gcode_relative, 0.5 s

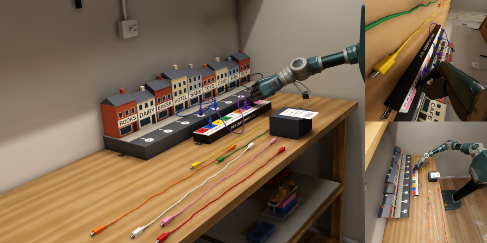R 648 -291 57, 84 -8 -54, 8 100 -3, 0, tips 16 40 123, 15 60 125, 6 45 62, -10 43 56, -22 42 51. Base. Camera -220 1154 550, 62 -71 -32, -77 -64 -8

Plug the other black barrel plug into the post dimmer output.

G91 G1 X0.3 Y0.2 Z3.4 A-0.2 B-0.2 C3.3 S0.0
M100 (thumb) -0.7 -1.3 1.5
